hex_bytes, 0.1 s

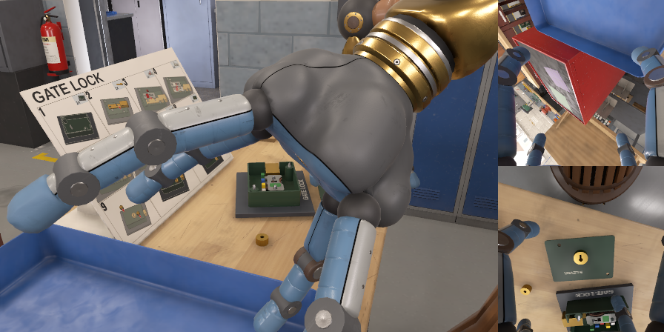R 198 366 786, 0 100 0, -79 0 -61, 169, tips 0 -94 179, 145 0 158, 0 94 179, -146 0 158. L -45 184 224, -72 64 -25, 53 75 40, 195, tips 0 110 179, 110 0 179, 0 -110 179, -110 0 179. Base. Camera 1274, -1 42 91, 100 2 0

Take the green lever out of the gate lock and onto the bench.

7EA82C7C17FF7FF91334A80081A8018008008008007D7800800800800800800800800800800000800800800800800800800800800800800800800800800
